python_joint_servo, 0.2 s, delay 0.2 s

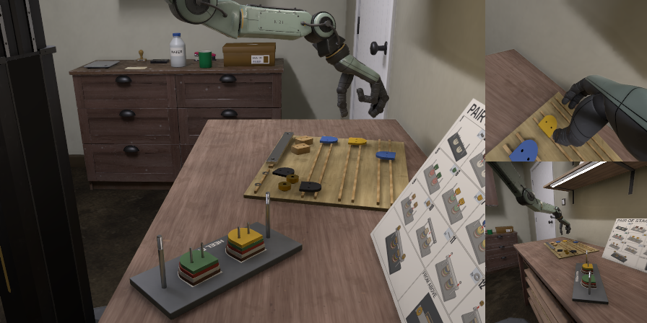R joints -36 37 47 -16 -49 27, 685 408 112, 0 0 -100, 96 27 0, 60, tips 19 16 149, 31 95 150, 8 95 150, -13 48 79. Torso joints 826. Base. Camera 737 -925 452, -27 90 -35, 96 28 -2
arm.servo_j([-0.627, 0.638, 0.820, -0.282, -0.862, 0.471])
arm.gripper.move(0.060)
arm.move_thumb(0.019, 0.016, 0.149)
arm.move_index(0.031, 0.095, 0.150)
arm.move_middle(0.008, 0.095, 0.150)
arm.move_ring(-0.013, 0.048, 0.079)
torso.move(0.826)
base.move(0.000, 0.000, 0.000)

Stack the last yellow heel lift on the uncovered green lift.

arm.servo_j([-0.628, 0.637, 0.833, -0.280, -0.873, 0.466])
torso.move(0.806)
